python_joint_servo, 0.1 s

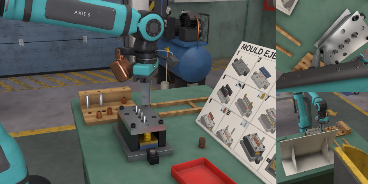R joints -10 -22 125 0 77 -137, 424 62 104, 0 0 -100, -55 -83 0, 12. Camera 171 -744 431, 26 91 -34, 96 -27 -1
arm.servo_j([-0.169, -0.377, 2.179, 0.000, 1.338, -2.385])
arm.gripper.move(0.012)

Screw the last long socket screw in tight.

arm.servo_j([-0.170, -0.377, 2.178, 0.000, 1.339, -1.791])
arm.gripper.move(0.000)
